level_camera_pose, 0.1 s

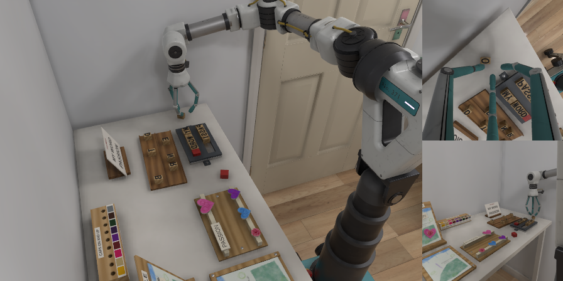R -111 838 1132, 4 100 8, 66 3 -75, 33, tips 0 -29 200, 25 15 199, -9 6 200. Base. Camera 892, 0 66 75, 100 0 0
R472710533504600508566503425033t500500500i500500500m500500500 B500500500

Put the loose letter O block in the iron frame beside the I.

R469711538505599510559506419033m500499500
